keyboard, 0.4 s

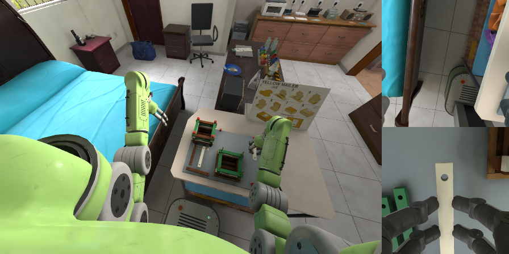R 385 703 326, 0 100 1, -96 0 29, 11, tips 18 -13 146, 18 14 146, -18 14 146, -18 -13 145. L -214 562 442, 0 100 0, 100 0 -9, 126, tips 18 74 147, 18 -74 147, -18 -74 147, -18 74 147. Base. Camera 776, 0 81 58, 100 0 0

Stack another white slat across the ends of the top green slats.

R> a43 r55 s47 q1 x11 middle 0 1 0
